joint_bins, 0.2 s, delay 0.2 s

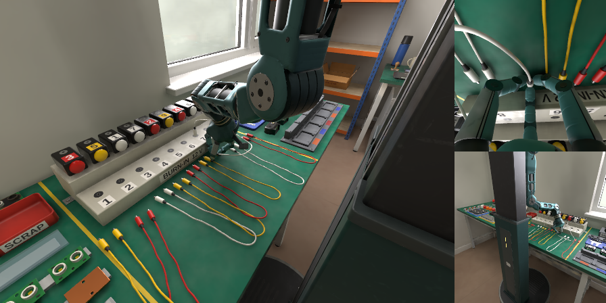R joints 20 -7 84 -35 -76 -59, 336 -148 19, 31 -4 -95, 58 80 16, 14, tips 0 -15 152, 12 7 153, -14 8 152. Torso joints 830. Base. Camera -43 304 442, 48 -66 -58, -80 -60 2

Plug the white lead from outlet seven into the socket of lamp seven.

124 140 120 126 106 118 0 128 128 128 128 128 128 128 128 128 128 128 128 128
